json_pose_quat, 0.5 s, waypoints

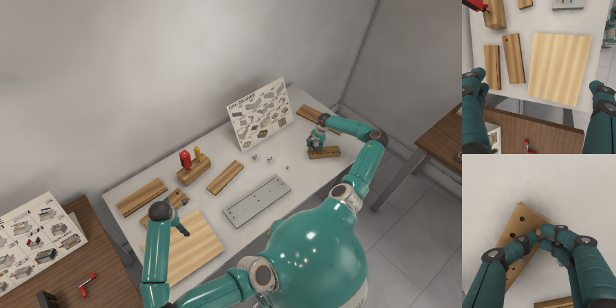R 445 -554 49, 4 4 -100, 100 4 4, 1, tips 0 -9 146, 12 10 147, -12 7 146. L 420 331 336, 28 -23 -93, -96 -2 -28, 126, tips 0 80 143, 12 -79 144, -12 -79 144. Base. Camera -112 448 1403, 48 -36 -80, -61 -79 -2
{"right": {"position": [0.445, -0.554, 0.049], "rotation": [0.000, 0.691, 0.722, 0.026], "gripper": 0.001, "thumb": [0.000, -0.009, 0.146], "index": [0.012, 0.010, 0.147], "middle": [-0.012, 0.007, 0.146]}, "left": {"position": [0.420, 0.331, 0.336], "rotation": [0.019, -0.690, 0.701, -0.182], "gripper": 0.126, "thumb": [0.000, 0.080, 0.143], "index": [0.012, -0.079, 0.144], "middle": [-0.012, -0.079, 0.144]}, "base": [0.000, 0.000, 0.000]}

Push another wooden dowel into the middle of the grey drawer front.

{"right": {"position": [0.445, -0.554, 0.048], "gripper": 0.000, "thumb": [0.000, -0.001, 0.144], "index": [0.012, 0.003, 0.145], "middle": [-0.012, 0.005, 0.145]}}
